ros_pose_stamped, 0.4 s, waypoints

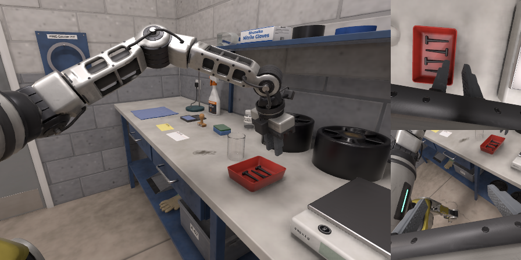R 288 -47 1266, -11 81 -58, 99 13 -1, 110. L 551 484 1038, 18 29 -94, 64 -76 -11, 24. Camera 480 -103 1287, -25 91 -33, 96 26 -2
right_pose: {position: {x: 0.2882, y: -0.0474, z: 1.2663}, orientation: {x: -0.589, y: -0.667, z: -0.299, w: 0.345}}
right_gripper: {position: 0.1100}
left_pose: {position: {x: 0.5507, y: 0.4842, z: 1.0381}, orientation: {x: -0.929, y: -0.327, z: -0.136, w: 0.106}}
left_gripper: {position: 0.0238}

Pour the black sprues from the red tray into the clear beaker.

right_pose: {position: {x: 0.2882, y: -0.0475, z: 1.2663}, orientation: {x: -0.588, y: -0.667, z: -0.299, w: 0.346}}
left_pose: {position: {x: 0.5683, y: 0.4958, z: 1.0155}, orientation: {x: -0.908, y: -0.382, z: -0.112, w: 0.129}}
